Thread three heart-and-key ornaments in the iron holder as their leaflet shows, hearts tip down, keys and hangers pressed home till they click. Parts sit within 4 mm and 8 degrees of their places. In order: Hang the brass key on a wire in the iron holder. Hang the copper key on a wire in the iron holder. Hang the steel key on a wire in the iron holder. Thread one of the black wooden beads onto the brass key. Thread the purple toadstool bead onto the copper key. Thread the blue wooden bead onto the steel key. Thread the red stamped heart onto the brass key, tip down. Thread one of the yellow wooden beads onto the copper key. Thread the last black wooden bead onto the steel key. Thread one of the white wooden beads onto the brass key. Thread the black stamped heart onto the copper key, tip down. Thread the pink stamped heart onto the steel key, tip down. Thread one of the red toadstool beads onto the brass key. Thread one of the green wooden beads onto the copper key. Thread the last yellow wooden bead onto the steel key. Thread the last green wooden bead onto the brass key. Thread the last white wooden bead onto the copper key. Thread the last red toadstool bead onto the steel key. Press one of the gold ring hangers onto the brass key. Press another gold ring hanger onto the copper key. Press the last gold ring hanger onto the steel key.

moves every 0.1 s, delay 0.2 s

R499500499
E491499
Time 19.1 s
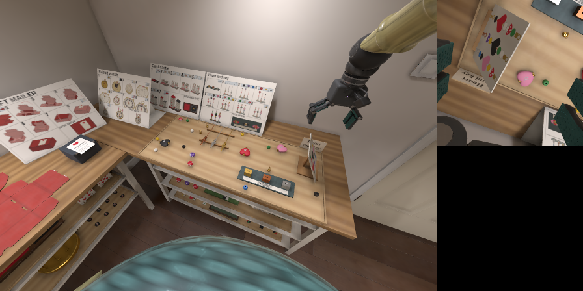C546 R596587362500600500403500524112e575457264 E514545

E469498
E437495
E404492
E378490
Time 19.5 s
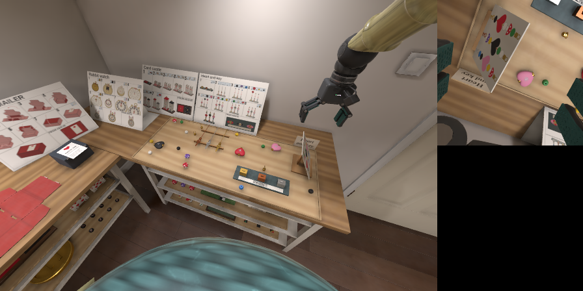C546 R586587369500600500402500518112e572457269 E510545

E362489
E358489
E368490
E390491
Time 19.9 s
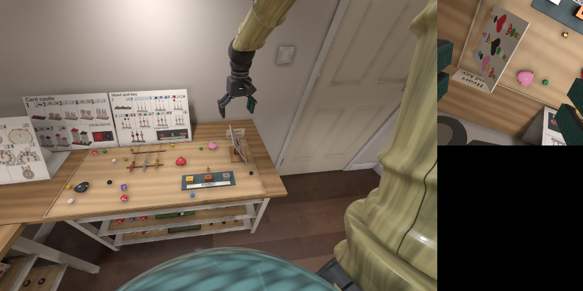C543 R504588394500600500406500466112e541458301 E480542

E422494
hold
hold
hold
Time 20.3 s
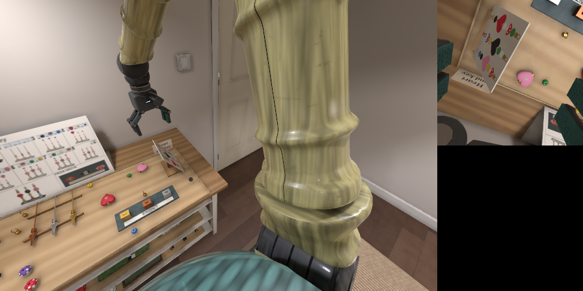C541 R429589379500600500431500428112e504459312 E454540

hold
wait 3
B500500499
B500500494
B500500487
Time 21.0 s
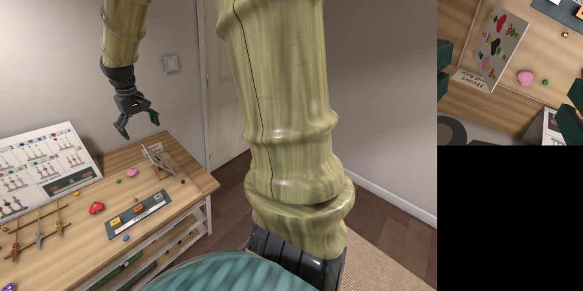C541 R424589376500600500434500425112e501459312 E451540

B500500479
R503500500 B500500471
B500500463
B500500456
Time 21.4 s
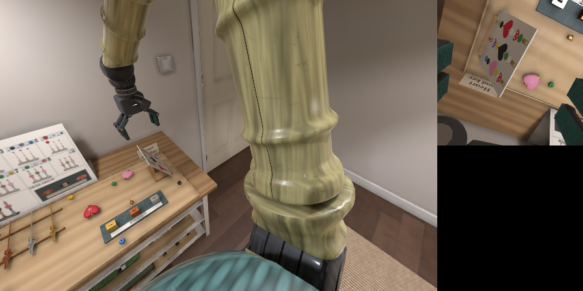C541 R424589376500600500434500425112e501459312 E451540

B500500449
B500500443
R502500499 B500500438
B500500433
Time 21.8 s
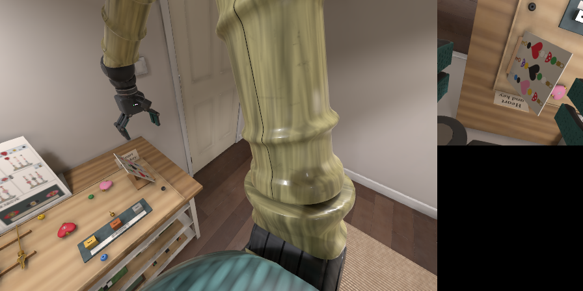C541 R424590376500600500434500425112e501459312 E451540

B500500429
R501500499 B500500425
B500500422
B500500419
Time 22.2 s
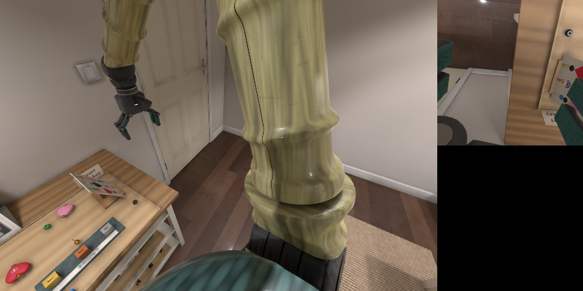C541 R424590376500600500434500425112e501459312 E451540

R501500499 B500500418
B500500418
B500500419
B499500417
